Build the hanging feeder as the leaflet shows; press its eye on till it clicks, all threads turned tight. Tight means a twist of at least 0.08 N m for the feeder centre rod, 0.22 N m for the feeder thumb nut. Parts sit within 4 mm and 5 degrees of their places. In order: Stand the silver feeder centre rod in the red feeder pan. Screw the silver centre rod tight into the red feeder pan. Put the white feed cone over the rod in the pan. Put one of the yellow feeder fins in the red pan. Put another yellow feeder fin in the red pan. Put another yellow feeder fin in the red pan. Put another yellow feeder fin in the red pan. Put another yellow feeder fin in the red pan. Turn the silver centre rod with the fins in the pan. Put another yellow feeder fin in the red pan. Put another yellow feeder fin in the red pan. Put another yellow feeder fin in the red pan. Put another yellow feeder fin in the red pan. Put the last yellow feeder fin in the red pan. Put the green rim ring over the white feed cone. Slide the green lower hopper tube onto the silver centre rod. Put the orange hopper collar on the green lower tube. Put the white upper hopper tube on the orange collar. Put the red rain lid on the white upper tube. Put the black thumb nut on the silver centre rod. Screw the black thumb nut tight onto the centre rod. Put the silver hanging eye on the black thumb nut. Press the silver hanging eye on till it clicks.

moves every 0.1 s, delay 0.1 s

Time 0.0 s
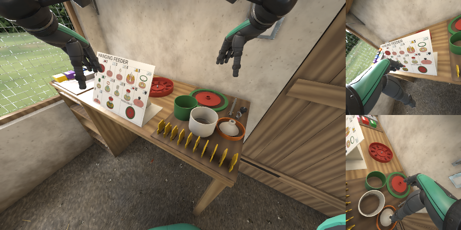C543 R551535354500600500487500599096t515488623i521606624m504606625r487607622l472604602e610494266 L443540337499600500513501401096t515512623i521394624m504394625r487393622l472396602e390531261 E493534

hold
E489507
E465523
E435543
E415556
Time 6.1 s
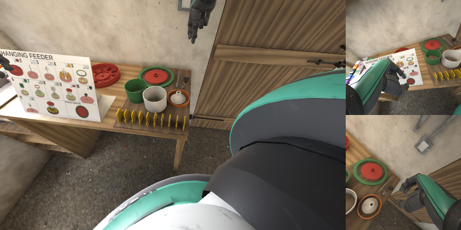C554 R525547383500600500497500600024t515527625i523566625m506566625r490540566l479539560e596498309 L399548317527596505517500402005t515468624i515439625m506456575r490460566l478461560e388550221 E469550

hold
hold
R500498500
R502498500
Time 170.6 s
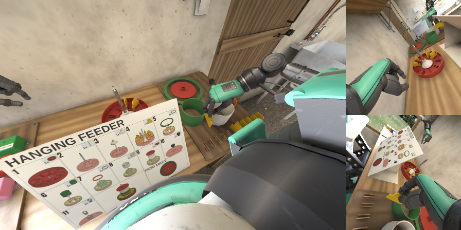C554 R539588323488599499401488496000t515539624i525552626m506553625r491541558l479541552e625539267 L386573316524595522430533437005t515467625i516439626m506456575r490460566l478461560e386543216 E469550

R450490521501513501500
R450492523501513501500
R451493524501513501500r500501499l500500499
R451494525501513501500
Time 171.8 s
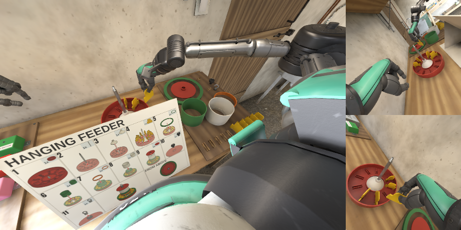C554 R475586350491599506424489564000t515539624i525552626m506553625r490542556l478542551e583533329 L386573316524595522430533437005t515467625i516439626m506456575r490460566l478461560e386543216 E469550

R470536509501521500500
R483536505501516500500
R493531502501511500500t504519492i496489495r500501500e479511505
R498521501501507500500e487507502
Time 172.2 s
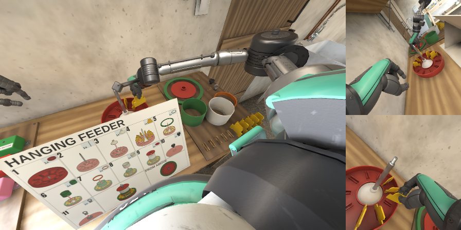C554 R466601353493599508442489580000t515539624i524552626m506553625r490542556l478542551e568539333 L386573316524595522430533437005t515467625i516439626m506456575r490460566l478461560e386543216 E469550

R499512500501504499500
R500506500
hold
hold
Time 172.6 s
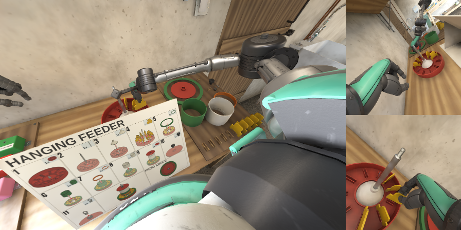C554 R466605353494599510444489582000t515539624i523552626m506553625r490543556l478542551e566541334 L386574316524595522430533437005t515467625i516439626m506456575r490460566l478461560e386543216 E469550

hold
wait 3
R500502500500502501500
R500505500500504501500
R501508500500505500500
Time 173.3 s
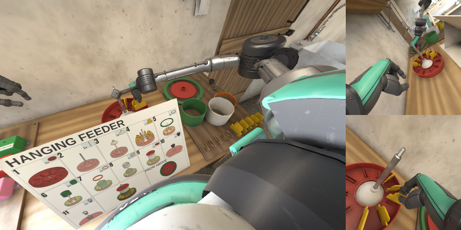C554 R466605353494599510446489583000t515539624i523552626m506553625r490543556l478542551e565542334 L386574316524595522430533437005t515467625i516439626m506456575r490460566l478461560e386543216 E469550

R502510501501504500500
R502512501
R502513501
R500512500
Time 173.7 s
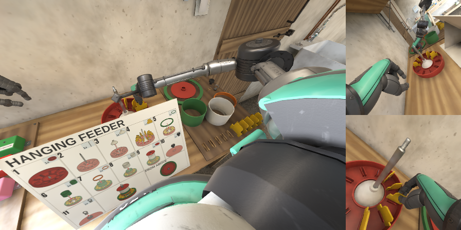C554 R466610354494599511450488586000t515539624i523552626m506553625r490543556l478542551e564544334 L386574316524595522430533437005t515467625i516439626m506456575r490460566l478461560e386543216 E469550

R499511499
R499507499
hold
hold
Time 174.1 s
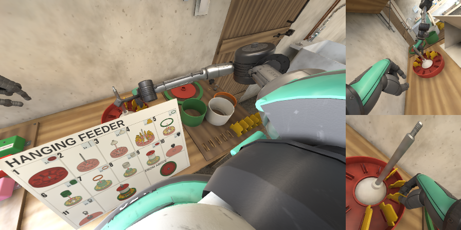C554 R466614354494599511450488586000t515539624i523552626m506553625r490543556l478542551e564546334 L386574316524595522430533437005t515467625i516439626m506456575r490460566l478461560e386543216 E469550

R500499500t503515494i498492496m499494497
R500498500t501505498i499497499m500498499
Rt500499500i500501500m500501500
R500498500t500499500i500501500m500501500
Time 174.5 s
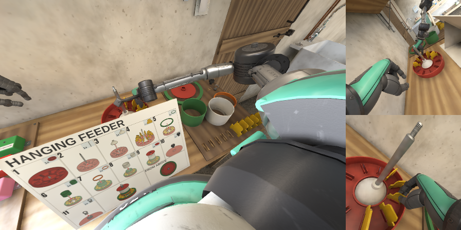C554 R466614354494599511450488586000t515538624i523553626m506554625r490543556l478542551e564546334 L386574316524595522430533437005t515467625i516439626m506456575r490460566l478461560e386543216 E469550

R500498500t500499500i500502500m500502500
R500496500t500498500i500502500m500502500
R500486500500499500500t500494500i500507500m500506500r500499501l500499501
R501475499500497500500t500489500i500513499m500511500r500498504e506486501
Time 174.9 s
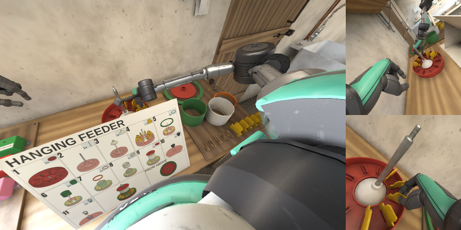C554 R466612354494599511450488586005t515536624i523555626m506556625r490543556l478542551e564545334 L386574316524595522430533437005t515467625i516439626m506456575r490460566l478461560e386543216 E469550

R504465496499487500500t500492500m500510500r500499503l501498505e518478499
R508458492499477499500i500507500r500499507l501499504
R511455485500472499500r500499505
R513455479500470499500r500499505l501499503
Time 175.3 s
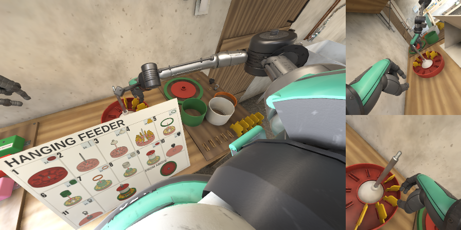C554 R468596351493599509431489571025t515527624i523567625m506567625r490541562l479540555e575535332 L386573315524595522430533437005t515467625i516439626m506456575r490460566l478461560e386543216 E469550

R512457474499469499500
R509458472499469499500l500499502
R502459473499469499500l500500502
R495461475499469499500
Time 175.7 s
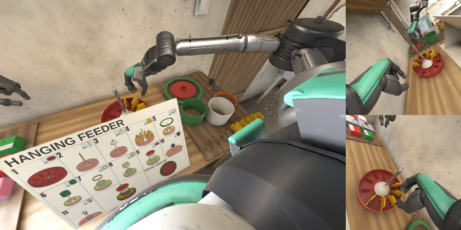C554 R472577339491600505406490533026t515526624i523568625m506567625r490540566l479539558e584529328 L386573316524595522430533437005t515467625i516439626m506456575r490460566l478461560e386543216 E469550

R489466481499470499500
R485471488499470499500
R482478496499469499500e469495512
R480484502500469499500e465497512 Le500498500
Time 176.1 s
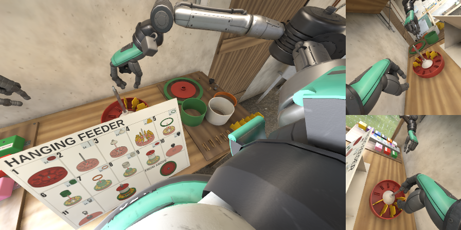C554 R468563332492600500401492487026t515526624i523568625m506567625r490540566l479539559e576526331 L386573316524595522430533437005t515467625i516439626m506456575r490460566l478461560e386543216 E469550

R480489506500470499500
R481492508500470499500
R483499510500470499500
R483500512501469499500
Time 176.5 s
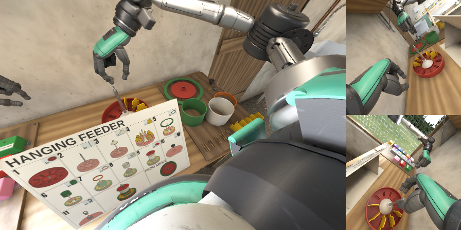C554 R459559334495600496417494444026t515526624i523568625m506567625r490540566l479539559e557528335 L386574316524595522430533437005t515467625i516439626m506456575r490460566l478461560e386543216 E469550

R483503512501469499500
R484507512501470500500e448499496
R486511511502471500500
R489514510502472500500
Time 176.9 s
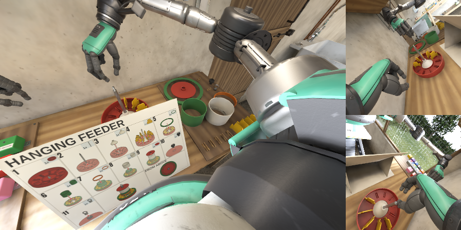C554 R452561339497600495451495413026t515526624i523568625m506567625r490540566l479539559e535528333 L386574316524595522430533437005t515467625i516439626m506456575r490460566l478461560e386543216 E469550

R493517508502476499500
R496518505502481499500
R498515502501486500500
R499510501501492500500
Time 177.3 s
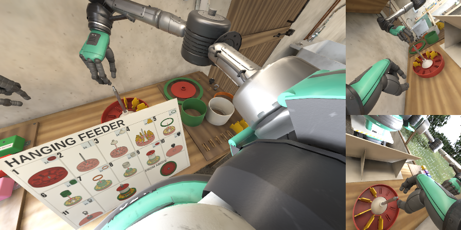C554 R449568342499600497483496402026t515526624i523568625m506567625r490540566l479539559e520531328 L386573316524595522430533437005t515467625i516439626m506456575r490460566l478461560e386543216 E469550

R500505501501496500500
R501501500
hold
hold
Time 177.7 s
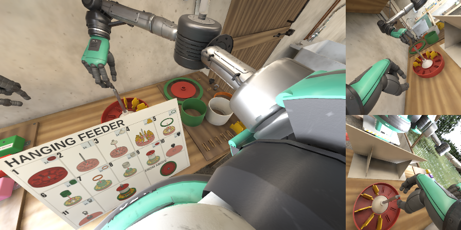C554 R449570342499600497488497401026t515526624i523568625m506567625r490540566l479539559e519531328 L386573316524595522430533437005t515467625i516439626m506456575r490460566l478461560e386543216 E469550

hold
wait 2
R500506500500501499500i500499500
R500513500t501505499i500497499m500498499
R500518499t500501500i500498500m500498500
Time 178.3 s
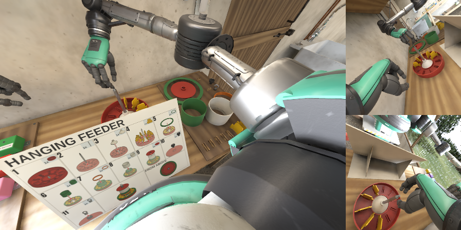C554 R449572342500600497487497401025t515527624i523567625m506567625r490540566l479539559e519532328 L386573316524595522430533437005t515467625i516439626m506456575r490460566l478461560e386543216 E469550

R500518499t500503500i500498500
R500517500t501510498i500495499m500496499r500500498l500501498
R500515500t500499500i500499500m500499500r500500501l500500501
R500509500t500497501i500501501m500501501r500500501l500500501
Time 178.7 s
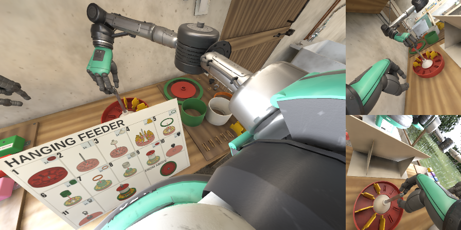C554 R449579342500600497487497401014t516534623i523563625m506563624r490540565l479539558e519536328 L386573316524595522430533437005t515467625i516439626m506456575r490460566l478461560e386543216 E469550

Ri500503501
hold
hold
R500500499500501500500t500503500i500496500m500497500e502496501
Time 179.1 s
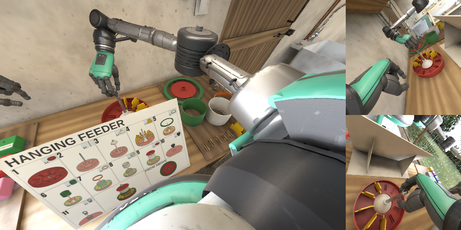C554 R449581342500600497487497401022t515528624i523565626m506565626r490540566l479539560e519536328 L386573316524595522430533437005t515467625i516439626m506456575r490460566l478461560e386543216 E469550

Rt500505500i500494500m500495500
R501499500500501500500t500505500i500494500m500494500
Rt500504500i500494500m500494500
R500499500500501500500t500504500i500494500m500494500
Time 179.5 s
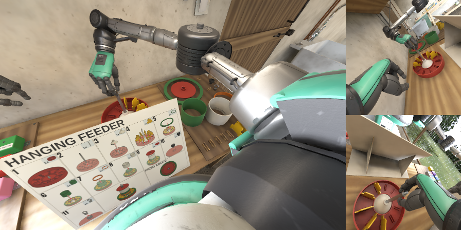C554 R449581342500600497486497401011t515534624i524559626m506560626r490540566l479539560e520535328 L386573316524595522430533437005t515467625i516439626m506456575r490460566l478461560e386543216 E469550

R500500500500502500500t500504500i500497499m500499499
Rt500502500i500499499
R501500501500501500500t500507498i499494498m500495498r500500499l500500499
R500500501500501500500t501514495i498490497m499490496r500500497l501500497
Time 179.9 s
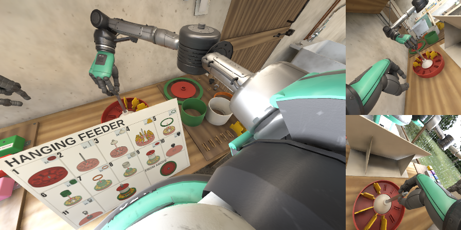C554 R449581342500600497484497401007t515536624i524558626m506559625r490540566l479539560e520535329 L386573316524595522430533437005t515467625i516439626m506456575r490460566l478461560e386543216 E469550

R500499500
R500497500500501500500t501515494i498489496m499490495r500500497l501501497
R500495501t502517494r500500497l501500497
R500493501t502519492i497488495m500490495r500500497l500500498
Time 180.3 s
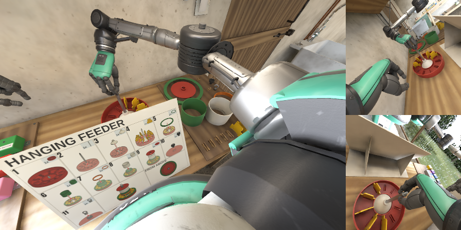C554 R449581342500600497482497402004t515537624i525556626m505556625r490540562l479540556e521535329 L386573316524595522430533437005t515467625i516439626m506456575r490460566l478461560e386543216 E469550

R500492499500502501500r500500497l500500498
R501492498500507501500t502520492m500489496r500500497l500500498
R502493499500513500500l500501498
R502495499500520500500r500501498l500501498
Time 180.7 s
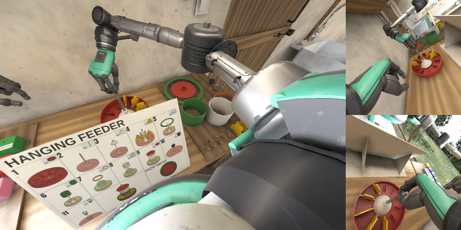C554 R449579342500600497472497404004t515537624i524555625m505556626r491540559l479540553e525535330 L386573315524595522430533437005t515467625i516439626m506456575r490460566l478461560e386543216 E469550

R501494499500526500500
R501495499500530500500e538498509
R502496499500532501500r499501499l500501499e539496508
R502497499500532501500e538496505
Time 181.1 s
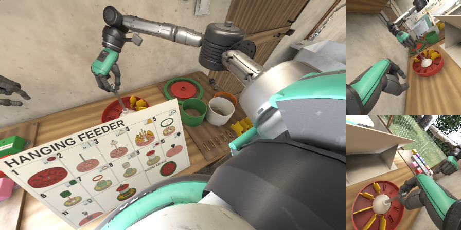C554 R449579342499600498434497425004t516537624i524555625m505556626r490541557l479541552e541535334 L386574315524595522430533437005t515467625i516439626m506456575r490460566l478461560e386543215 E469550

R501497499500532500500
R501497498500533500500r500501499
R501497498500533500500e527488500
R500496498500532501500
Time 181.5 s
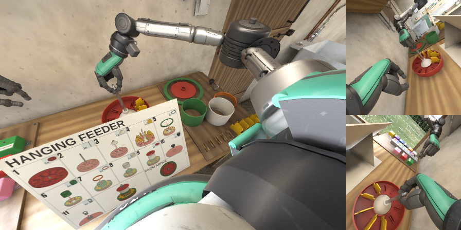C554 R450579342498600499406498465004t516537624i524555625m505556626r490542556l478541551e554532335 L386574316524595522430533437005t515467625i516439626m506456575r490460566l478461560e386543216 E469550

R500496498500532501500
R500497498500533500500e510481498
R500496498500533500500
R500496498500533500500
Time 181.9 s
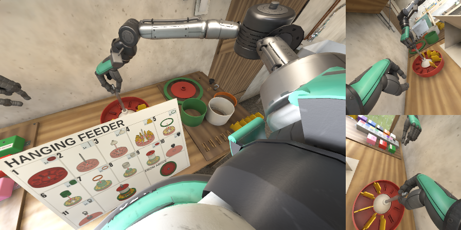C554 R450579341497600501401497513004t516536624i524555625m505555626r490542556l478541551e559525335 L386573315524595522430533437005t515467625i516439626m506456575r490460566l478461560e386543215 E469550

R500496498499533500500e495483498
R499497498499533500500
R499497499500533500500
R499497499500533500500
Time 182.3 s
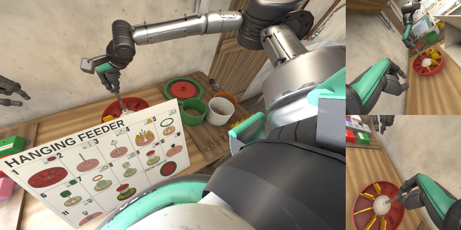C554 R450579341498600502419497559004t516537624i524555625m505555626r490542556l478541551e555520334 L386574316524595522430533437005t515467625i516439626m506456575r490460566l478461560e386543216 E469550

R499497499500533500500
R499497499500533500500e473493498
R499497499500532499500
R499497499500531499500t500521492r500501499e470492495
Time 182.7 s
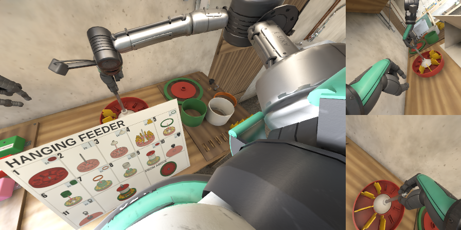C554 R449579341498600503457497590004t516537624i524555625m505555626r490542556l478541551e544518333 L386574316524595522430533437005t515467625i516439626m506456575r490460566l478461560e386543216 E469550

R500499498500528500500
R500498499500523500500
R500498500500517500500
R500501499500509499500
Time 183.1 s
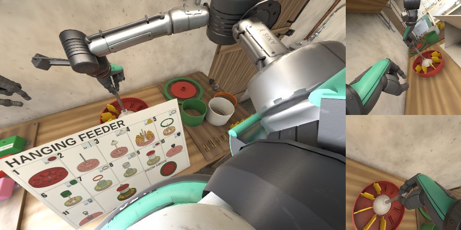C554 R449579341499600504490496599004t515537624i524555625m505556626r490543556l478541551e534517331 L386574316524595522430533437005t515467625i516439626m506456575r490460566l478461560e386543216 E469550

R501503499
R501503500
R501502499
hold
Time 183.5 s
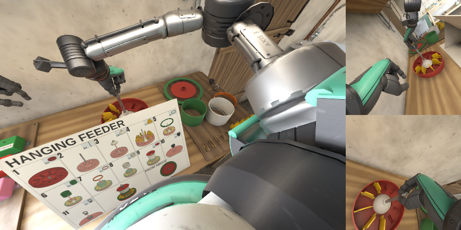C554 R449581341500600504493496600004t515537624i524555625m505556626r490543556l478541551e533518331 L386574316524595522430533437005t515467625i516439626m506456575r490460566l478461560e386543216 E469550

R500499499
hold
hold
hold
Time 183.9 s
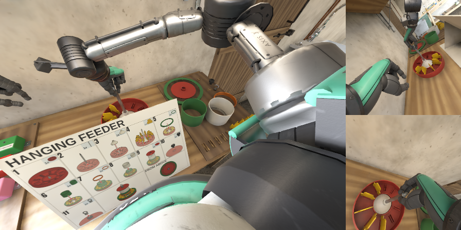C554 R449582341500600504493496600004t515537624i524555625m505556626r490543556l478541551e533518331 L386574316524595522430533437005t515467625i516439626m506456575r490460566l478461560e386543216 E469550

hold
hold
hold
hold
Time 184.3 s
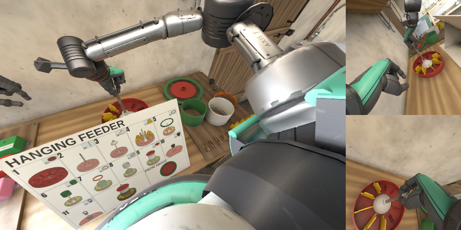C554 R449582341500600504493496600004t515537624i524555625m505556626r490543556l478541551e533518331 L386574316524595522430533437005t515467625i516439626m506456575r490460566l478461560e386543216 E469550

hold
hold
hold
hold
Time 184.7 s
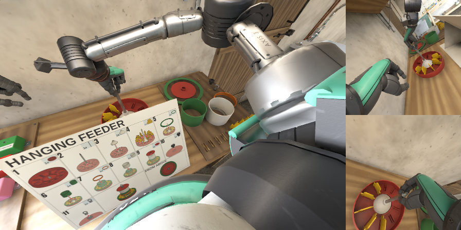C554 R449582341500600504493496600004t515537624i524555625m505556626r490543556l478541551e533518331 L386574316524595522430533437005t515467625i516439626m506456575r490460566l478461560e386543216 E469550

hold
hold
hold
hold
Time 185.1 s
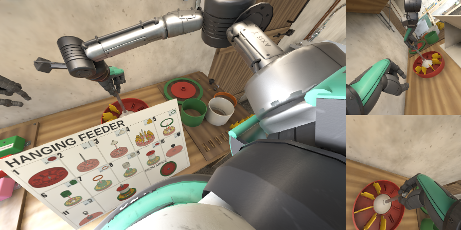C554 R449582341500600504493496600004t515537624i524555625m505556626r490543556l478541551e533518331 L386574316524595522430533437005t515467625i516439626m506456575r490460566l478461560e386543216 E469550

hold
hold
hold
hold
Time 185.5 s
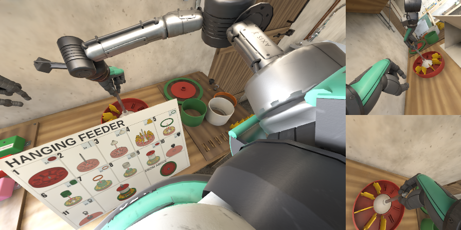C554 R449582341500600504493496600004t515537624i524555625m505556626r490543556l478541551e533518331 L386574316524595522430533437005t515467625i516439626m506456575r490460566l478461560e386543216 E469550

hold
hold
hold
hold
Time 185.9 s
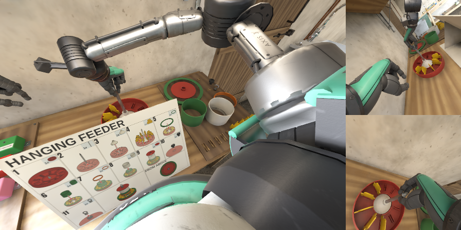C554 R449582341500600504493496600004t515537624i524555625m505556626r490543556l478541551e533518331 L386574316524595522430533437005t515467625i516439626m506456575r490460566l478461560e386543216 E469550

hold
hold
hold
hold
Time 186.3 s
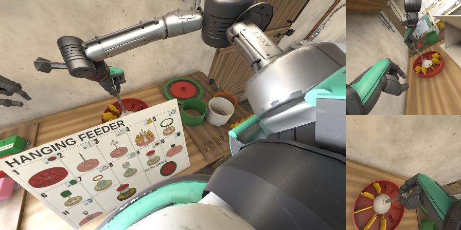C554 R449582341500600504493496600004t515537624i524555625m505556626r490543556l478541551e533518331 L386574316524595522430533437005t515467625i516439626m506456575r490460566l478461560e386543216 E469550

hold
hold
hold
hold
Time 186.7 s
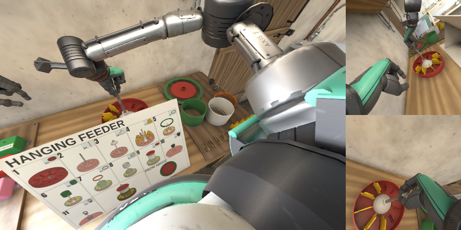C554 R449582341500600504493496600004t515537624i524555625m505556626r490543556l478541551e533518331 L386574316524595522430533437005t515467625i516439626m506456575r490460566l478461560e386543216 E469550

hold
hold
hold
hold
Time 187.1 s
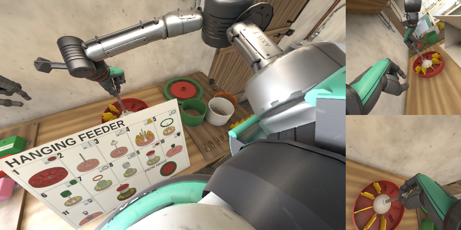C554 R449582341500600504493496600004t515537624i524555625m505556626r490543556l478541551e533518331 L386574316524595522430533437005t515467625i516439626m506456575r490460566l478461560e386543216 E469550

hold
hold
R500501499500501501500t500513495i499494498m500493496
Rt500502500i500499500m500499500
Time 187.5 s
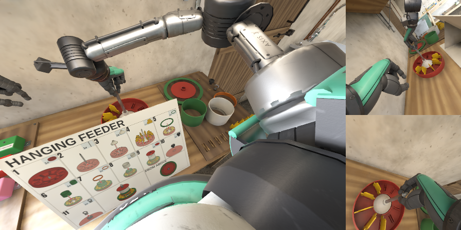C554 R449582341500600504493496600004t515536624i524555625m505556626r490543556l478541551e533519331 L386574316524595522430533437005t515467625i516439626m506456575r490460566l478461560e386543216 E469550

R500500499500502500500t500499500i500501500m500501500
R500498500499501500500t500498500i499501500m500501500
R500488500500494500500t500498500i499502500m500502500
R501477500500487500500t500498500i500502500m500502500e516488501
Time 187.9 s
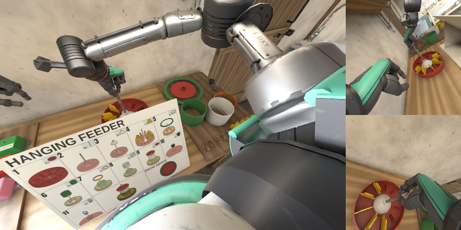C554 R449580341500600504491496600009t515534624i524558626m505559626r490543556l478541551e534518332 L386574316524595522430533437005t515467625i516439626m506456575r490460566l478461560e386543216 E469550

R508472500500483500500t500496500i500505499m500505499r500498502l500499501e526484501
R517475500501480500500t500497500r500499504l500499503e537490503
R533485500501476500500i500503500m501503500r500497505l501497504e557499504
R548494501501473501500m501500500r500499506l501499506e575507500
